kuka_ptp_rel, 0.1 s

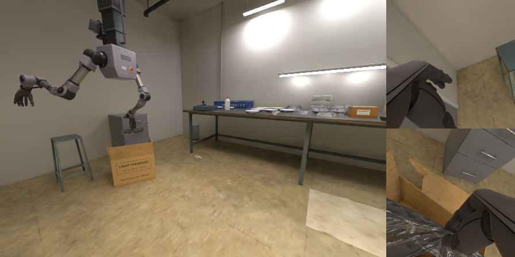R joints -29 -2 85 -23 -44 62, 183 -283 639, -21 23 -95, 63 -71 -31, 0, tips 14 38 125, 21 51 126, 5 50 126, -11 47 121, -28 49 109. L joints 24 25 91 25 -78 0, 592 424 994, 0 0 -100, -100 0 0, 96, tips 15 12 123, 26 -105 124, 5 -106 125, -16 -106 122, -40 -102 103. Torso joints 532. Base. Camera -1114 1193 1037, 31 -93 -21, -95 -32 -2

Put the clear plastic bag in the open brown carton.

R: PTP_REL {A1 1.33, A2 0.61, A3 -2.45, A4 0.24, A5 1.04, A6 0.53}
R: GRIP(0.5)
L: PTP_REL {A1 -0.05, A2 0.05, A3 0.04, A4 0.04, A5 -0.01, A6 0.02}
